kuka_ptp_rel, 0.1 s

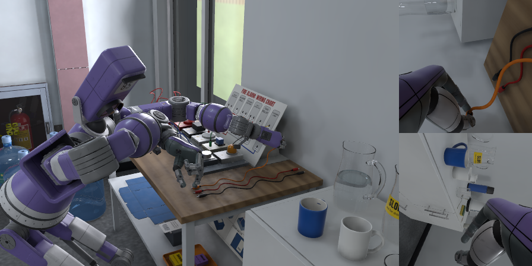R joints 160 46 -102 131 55 -115 37, 494 -258 1044, 15 -85 -50, 99 17 0, 6, tips 15 32 124, 16 62 126, 6 43 74, -10 40 66. L joints 129 45 -96 75 30 -49 3, 772 360 915, 46 74 -49, -85 53 0, 1, tips 15 -35 124, 16 -58 126, 7 -44 65, -10 -42 58. Torso joints 267. Base. Camera 660 -1181 1552, -14 92 -36, 99 15 1

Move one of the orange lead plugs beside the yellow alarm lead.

R: GRIP(5.9)
L: PTP_REL {A1 1.78, A2 0.37, A3 0.91, A4 2.36, A5 1.50, A6 -2.87, A7 -1.18}
L: GRIP(0.4)
L: SET_thumb({thumb_x -0.1, thumb_y -1.3, thumb_z -0.1})
L: SET_index({index_x 0.2, index_y 1.1, index_z 0.0})
